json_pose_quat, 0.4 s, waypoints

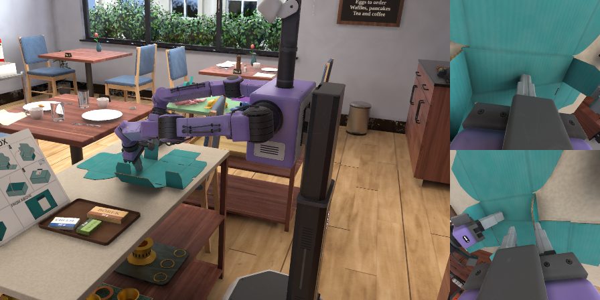R 647 -82 92, -1 42 -91, 3 -91 -42, 39. L 643 52 17, 3 -41 -91, 3 -91 41, 0. Base. Camera -261 1392 722, 33 -87 -36, -93 -37 3
{"right": {"position": [0.647, -0.082, 0.092], "rotation": [0.212, -0.977, -0.015, 0.001], "gripper": 0.039}, "left": {"position": [0.643, 0.052, 0.017], "rotation": [0.209, 0.978, 0.017, 0.013], "gripper": 0.000}, "base": [0.000, 0.000, 0.000]}

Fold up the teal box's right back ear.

{"right": {"position": [0.647, -0.030, 0.054], "rotation": [0.217, -0.976, -0.019, 0.004], "gripper": 0.041}, "left": {"position": [0.643, 0.051, 0.009], "rotation": [0.210, 0.978, 0.015, 0.006]}, "base": [0.000, 0.000, 0.002]}
